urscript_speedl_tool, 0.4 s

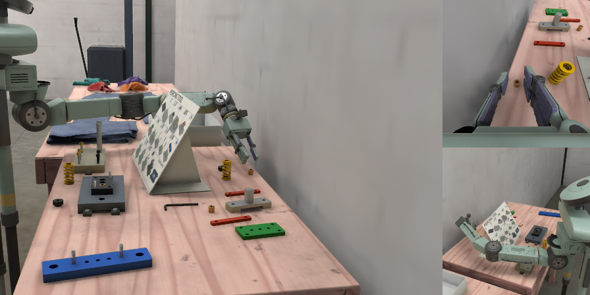R 110 435 1585, 36 59 -72, -89 0 -45, 30. Base. Camera 497, 1 25 97, 100 -4 0

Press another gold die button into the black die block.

speedl(in_tool([-0.017, -0.002, 0.017, 0.00, 0.00, 0.00]), a=5)
rq_move(191)
set_base([0.000, 0.000, 0.000])
